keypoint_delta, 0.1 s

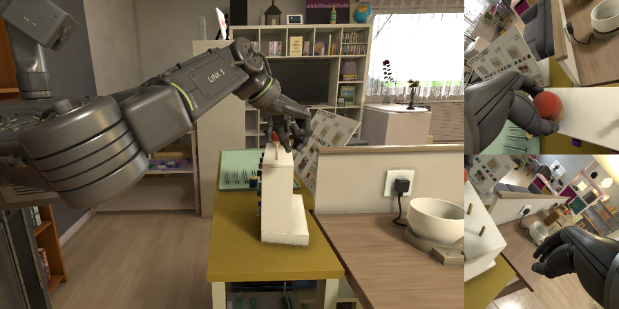R 123 139 545, 14 99 4, 96 -14 26, 6, tips 12 30 105, 20 48 105, 5 48 105, -8 34 56, -17 33 50. L 134 182 804, -10 99 -9, -86 -13 -50, 40, tips 14 -7 104, 19 -60 105, 6 -58 105, -8 -36 47, -18 -35 43. Base. Camera 1200, -1 27 96, 100 2 0

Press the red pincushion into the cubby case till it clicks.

R500500501504499500495501498t500501499i499499500m500500500r500500499l500500500 L495497510525502497500497481t500489500i499508498m500502499r500500500l500501500 B500500500
